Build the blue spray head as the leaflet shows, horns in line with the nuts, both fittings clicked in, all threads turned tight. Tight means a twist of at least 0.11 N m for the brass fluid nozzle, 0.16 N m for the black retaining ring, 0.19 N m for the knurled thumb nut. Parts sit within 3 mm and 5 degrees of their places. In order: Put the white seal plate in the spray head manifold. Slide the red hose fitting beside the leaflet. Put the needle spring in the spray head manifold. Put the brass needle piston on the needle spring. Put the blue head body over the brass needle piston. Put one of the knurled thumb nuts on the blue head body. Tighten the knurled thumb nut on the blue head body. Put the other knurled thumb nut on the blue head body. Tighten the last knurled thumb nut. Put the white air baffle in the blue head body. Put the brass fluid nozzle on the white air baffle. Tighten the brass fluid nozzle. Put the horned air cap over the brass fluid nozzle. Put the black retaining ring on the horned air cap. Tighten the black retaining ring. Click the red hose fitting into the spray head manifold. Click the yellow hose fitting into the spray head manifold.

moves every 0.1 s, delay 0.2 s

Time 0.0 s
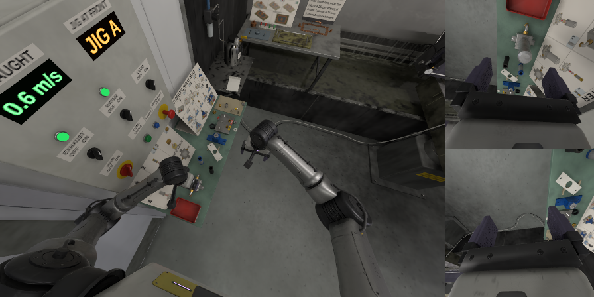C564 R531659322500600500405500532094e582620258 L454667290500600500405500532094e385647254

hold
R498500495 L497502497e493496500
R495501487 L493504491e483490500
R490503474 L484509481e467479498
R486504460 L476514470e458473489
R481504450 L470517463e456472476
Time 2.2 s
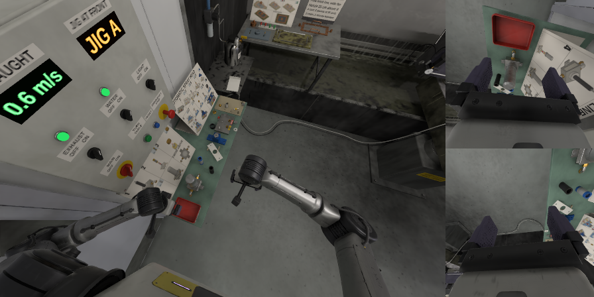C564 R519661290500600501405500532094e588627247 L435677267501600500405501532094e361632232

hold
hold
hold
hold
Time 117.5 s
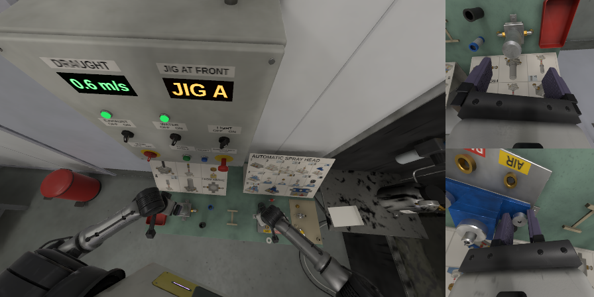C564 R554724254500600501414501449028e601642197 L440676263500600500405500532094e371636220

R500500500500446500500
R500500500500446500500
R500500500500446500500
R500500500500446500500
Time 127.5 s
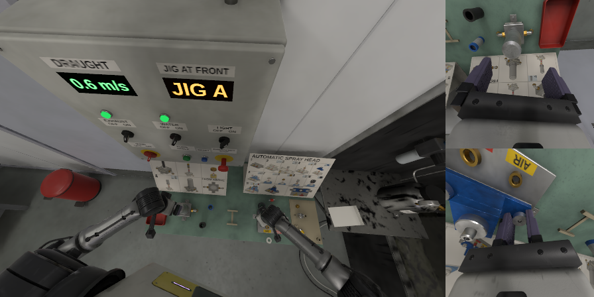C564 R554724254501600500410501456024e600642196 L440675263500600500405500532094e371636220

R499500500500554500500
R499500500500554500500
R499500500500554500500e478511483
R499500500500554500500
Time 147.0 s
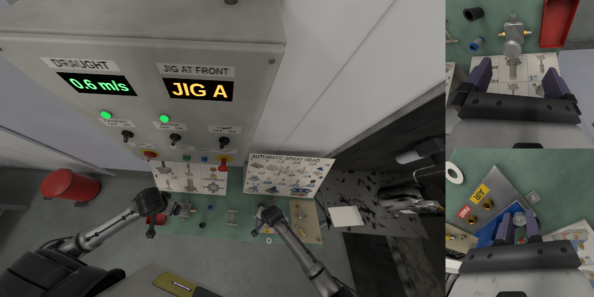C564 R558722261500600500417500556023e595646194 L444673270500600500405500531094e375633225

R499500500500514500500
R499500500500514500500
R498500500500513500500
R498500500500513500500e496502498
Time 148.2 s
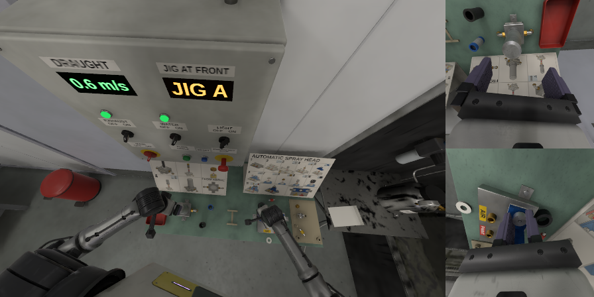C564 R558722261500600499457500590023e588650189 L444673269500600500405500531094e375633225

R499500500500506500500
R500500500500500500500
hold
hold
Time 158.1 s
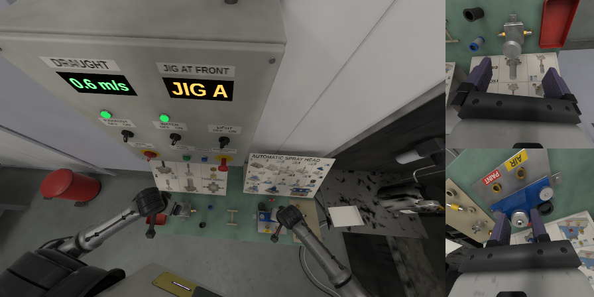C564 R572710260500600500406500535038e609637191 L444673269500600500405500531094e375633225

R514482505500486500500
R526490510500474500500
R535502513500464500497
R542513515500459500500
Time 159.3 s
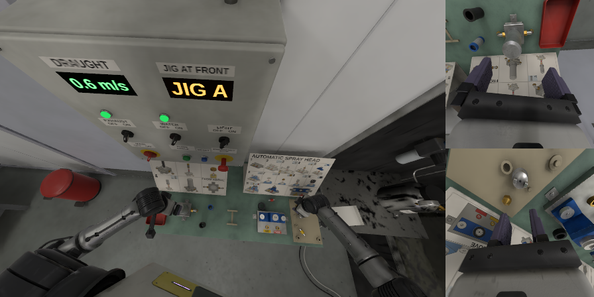C564 R608717273499600499439499421035e620625207 L444673270500600500405500531094e375633225

R502508501
R500504499
hold
hold
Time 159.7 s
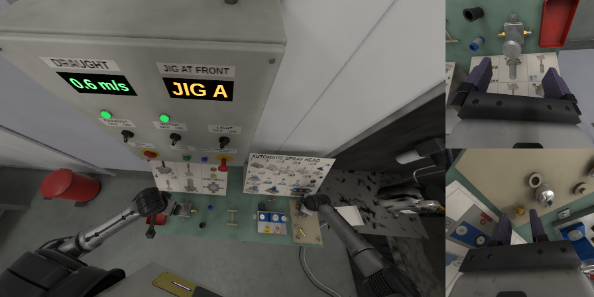C564 R613723275500600500454500411035e618627211 L444673270500600500405500531094e375633225

hold
R500500500500500500491
hold
hold
hold
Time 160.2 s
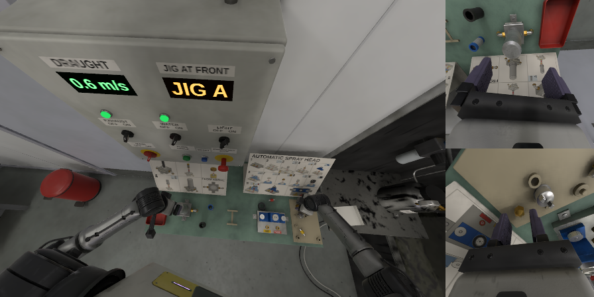C564 R613724275500600500454500411035e617627211 L444673269500600500405500531094e375633225

hold
hold
R500502500
R500506500
R500511500
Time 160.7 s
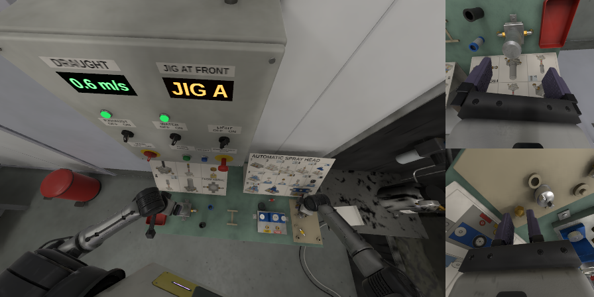C564 R613724275500600500454500411026e617627211 L444673269500600500405500531094e375633225

R500515499500499500500
R500514499
R500509500
R501504500
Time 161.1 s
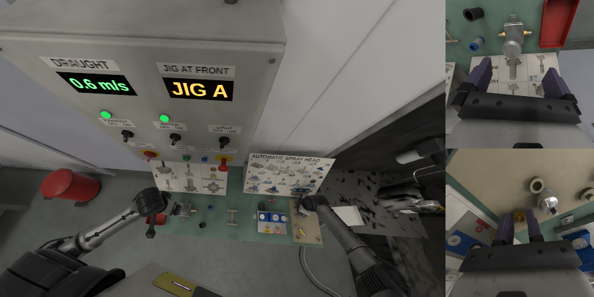C564 R613729275500600500455500411026e615629213 L444673270500600500405500531094e375633225

hold
hold
R500500500500500500482
hold
hold
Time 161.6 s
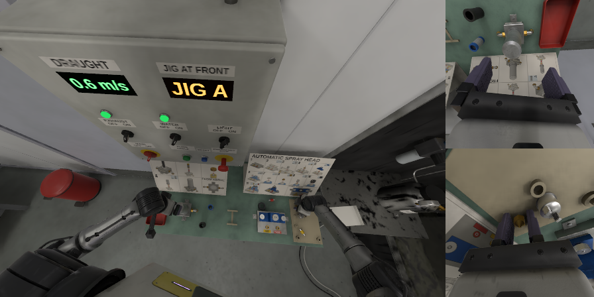C564 R613730275500600500455500411026e613630214 L444673269500600500405500531094e375633225

hold
hold
hold
hold
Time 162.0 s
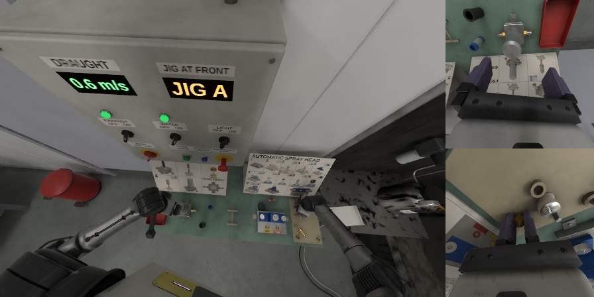C564 R614730275500600500455500411017e613630214 L444673269500600500405500531094e375633225

hold
R498493500500499500500
R495485499500496500500
R488476495500488500500e517485490
R478470491500478500500
R466469487500468501500
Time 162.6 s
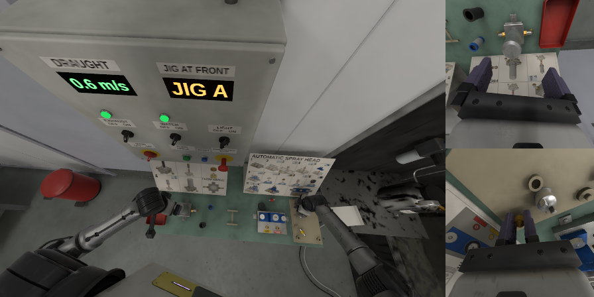C564 R612726274500600500459500409017e615629212 L444673270500600500405500531094e375633225

R456471484500460501500
R452473483500456500500
R452473483500455500500
R452475483499455501500
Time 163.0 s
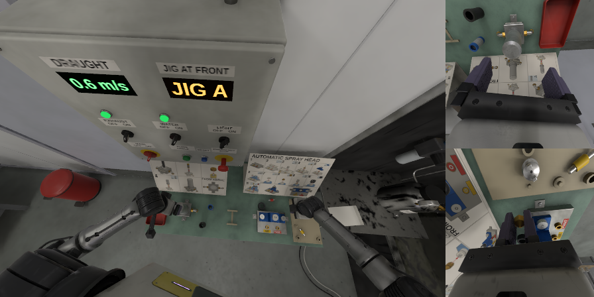C564 R597714269500600500506500400017e623622207 L444673269500600500405500531094e375633225

R454478483499458501500
R462487486500465500500
R473496490500475500500
R486503495500486500500
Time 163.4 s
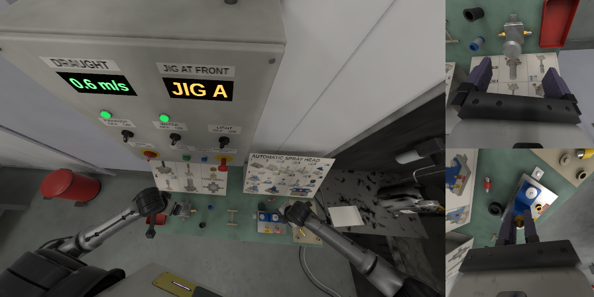C564 R578704262500600500563500423017e625618207 L444673270500600500405500531094e375633225

R495504498
R499503499
hold
hold
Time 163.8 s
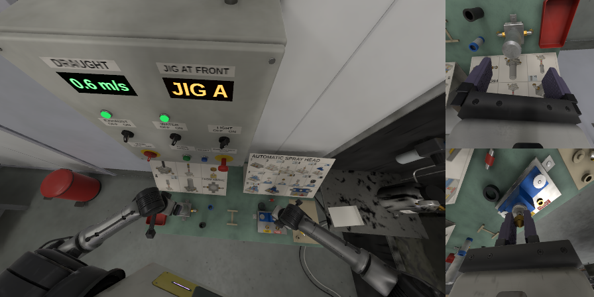C564 R572704260500600500576500435017e624620209 L444673270500600500405500531094e375633225

hold
R500501501
R501503501
R500504501
R500505500
R500505500
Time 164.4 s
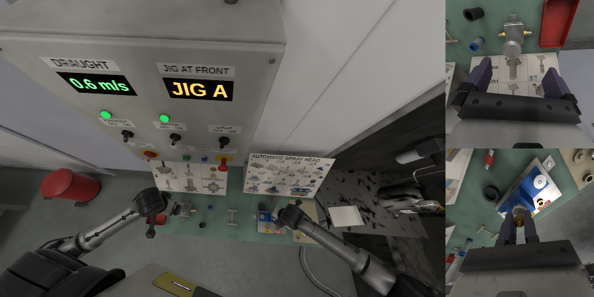C564 R572705260500600500576500435017e623620209 L444673270500600500405500531094e375633225

R500505500
R500504500
hold
hold
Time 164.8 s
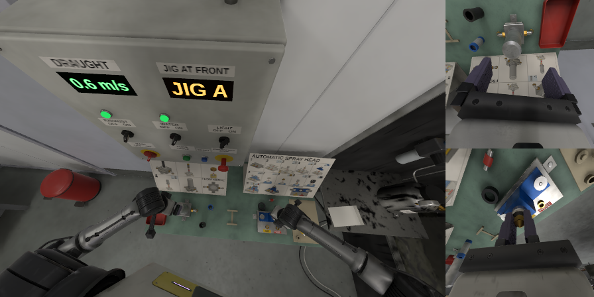C564 R572707260500600500576500435017e623621209 L444673269500600500405500531094e375633225

hold
R500502501500503500500
R500502501500522500500
R500502501500543500500
R499502501500554500500
R499502501500557500500
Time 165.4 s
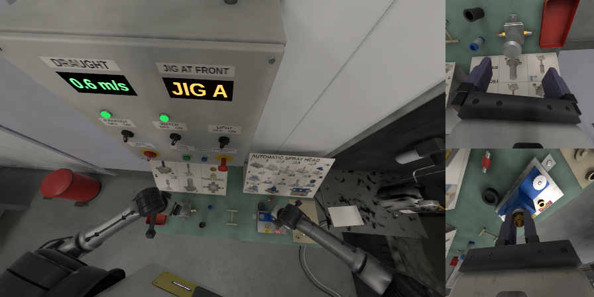C564 R572707260500600500568500427017e622622209 L444673269500600500405500531094e375633225

R499502501500557501500
R499502501500557500500e491511487
R499502502500557500500
R499502502500557500500
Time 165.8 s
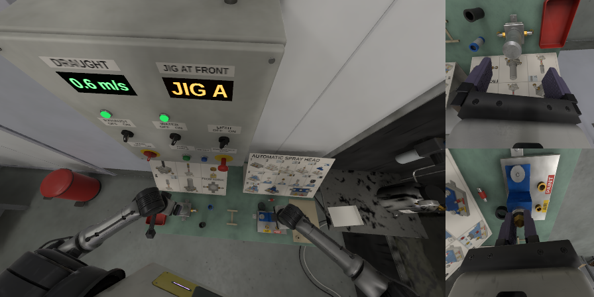C564 R573707260500600500495500400017e619627202 L444673269500600500405500531094e375633225

R499502502500557500500
R499502502500557500500
R500502502500557500500
R500502503500557500500
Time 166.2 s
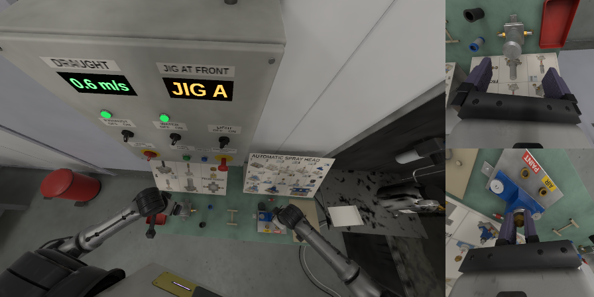C564 R569710252500600500424500435017e610634189 L440676263500600500405500532094e371636220

R500502503500557500500
R500502503500557500500
R500502503500557500500
R501502503501557500500e476516487
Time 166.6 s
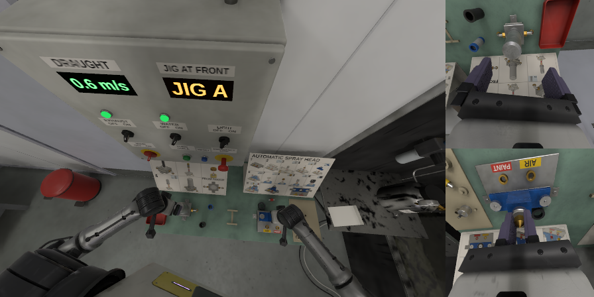C564 R568710252500600499401500511017e603641183 L440676263500600500405500532094e371636220

R501501503500557499500
R501501503500557499500
R501501503501557500500
R501501502501557500500
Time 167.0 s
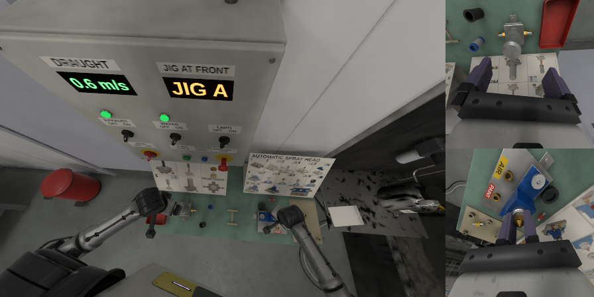C564 R572707259500600499439500579017e597645184 L444673269500600500405500531094e375633226

R501501502500557499500
R502501502500553499500e462513495
R502501502500534500500
R502501501500514500510
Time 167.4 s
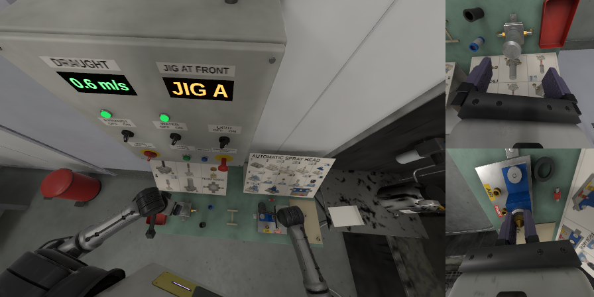C564 R572707260499600499516501599017e581651179 L444673269500600500405500531094e375633225

R501501501500503499508
hold
hold
hold
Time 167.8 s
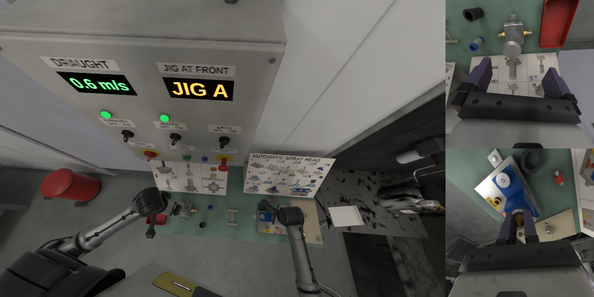C564 R572707260500600499545501590017e575653179 L444673269500600500405500531094e375633225

hold
R500500500500497500500
R500500500500478500500
R501500500500457500500
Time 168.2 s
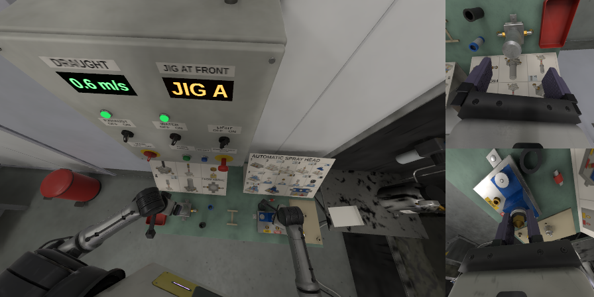C564 R572708260500600500545500590025e575653179 L444673269500600500405500531094e375633225

R502500500500447500500
R501500500500445501500e541483509
R499500500500445501500
R500500500500445501500
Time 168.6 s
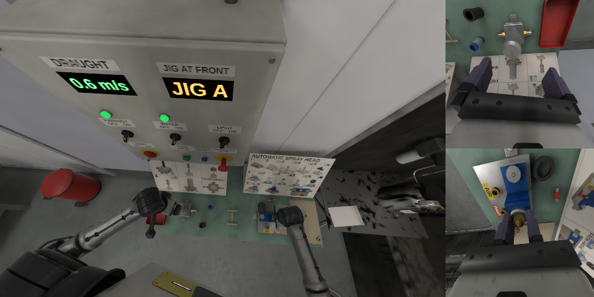C564 R573708260501600500495500600025e586650180 L444673269500600500405500531094e375633225

R500500500500445501500
R500499500500444500500
R500499500500444500500
R500500500500445501500
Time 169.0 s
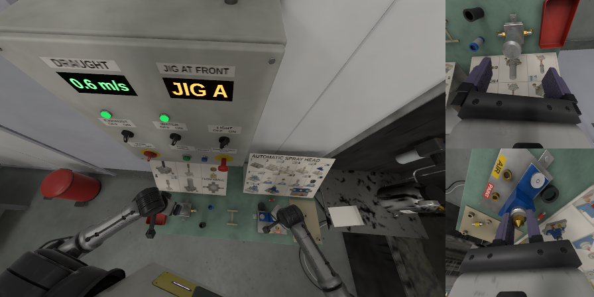C564 R572708260500600500425500566025e600643185 L444673269500600500405500531094e375633225

R500500500500445501500
R500500500500445500500
R500499500500445500500
R500500500500445500500
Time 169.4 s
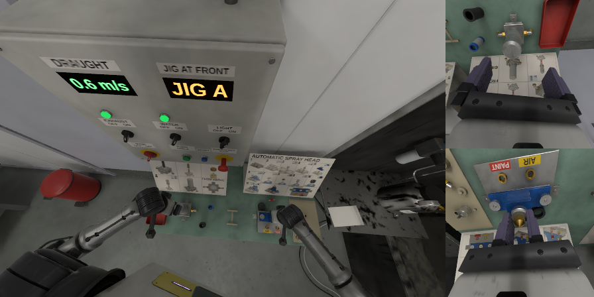C564 R572708260500600500400500491025e609637192 L444673269500600500405500531094e375633225

R500500500500445501500
R500500500500444501500
R500499500500444500500
R500499500500445500500
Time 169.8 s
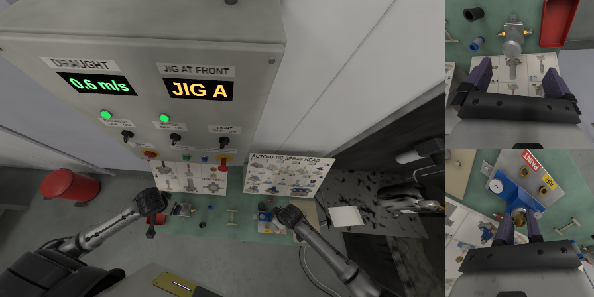C564 R572708260500600500437500422025e616631198 L444673269500600500405500531094e375633225

R500500500500445500500
R500500500500445500500
R500500500500445500500
R500500500500445501500
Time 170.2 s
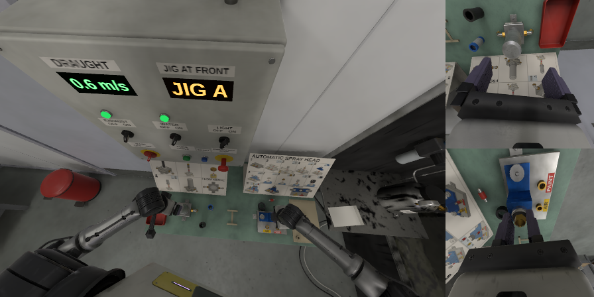C564 R572708260500600500513500401025e620626204 L444673269500600500405500531094e375633225

R500500500500445501500
R500499500500444500500e507486518
R500499500500444500500
R500499500500448500500
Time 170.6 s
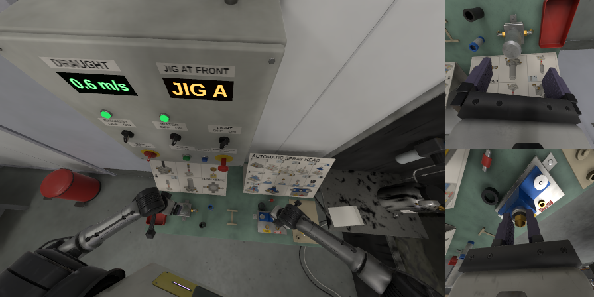C564 R572708260500600500580500440025e623621210 L444673269500600500405500531094e375633225

R500500500500467500500
hold
hold
hold
